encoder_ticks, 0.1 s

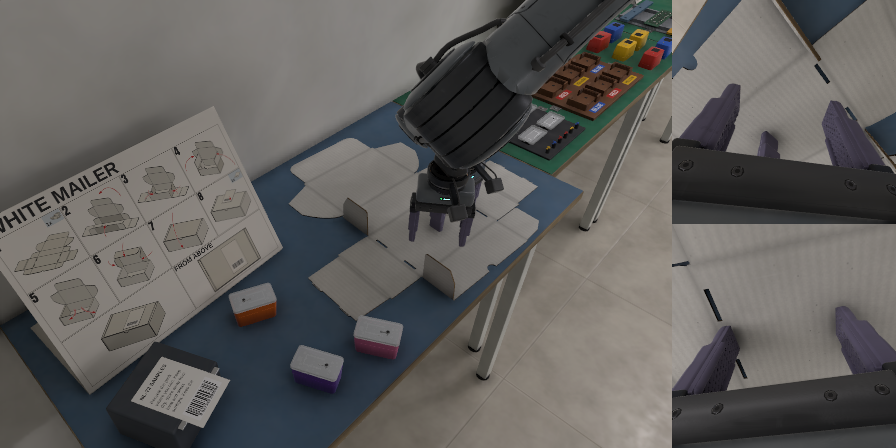R joints -13 9 -55 87 16 -71 86, 178 -9 815, 0 0 -100, 71 71 0, 94. L joints 51 28 -115 102 -51 -41 61, 228 120 873, 0 0 -100, 100 -9 0, 80. Torso joints 657. Base. Camera 372 843 1563, 4 -73 -68, -100 -6 0
1904,2154,1422,3034,2226,1238,3023,94,2631,2371,739,3207,1473,1578,2741,80,657,0,0,2048

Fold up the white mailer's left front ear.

1905,2146,1429,3010,2219,1255,3023,94,2659,2347,713,3191,1480,1606,2658,80,656,0,0,2048
